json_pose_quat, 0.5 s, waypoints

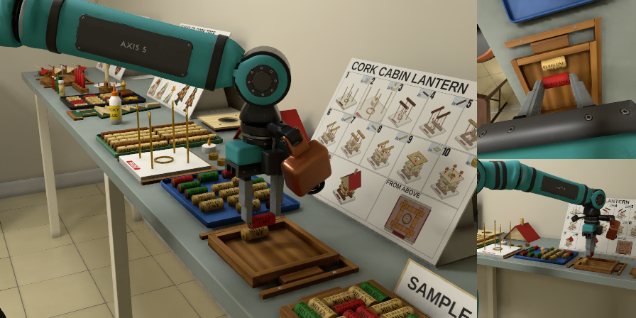R 520 -328 64, 0 0 -100, 100 -6 0, 43. Camera 49 -1037 431, 49 81 -31, 86 -52 0
{"arm": {"position": [0.520, -0.328, 0.064], "rotation": [0.001, -0.728, -0.686, 0.001], "gripper": 0.043}}

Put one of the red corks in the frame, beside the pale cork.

{"arm": {"position": [0.520, -0.329, 0.044], "rotation": [0.000, -0.728, -0.686, 0.002], "gripper": 0.040}}
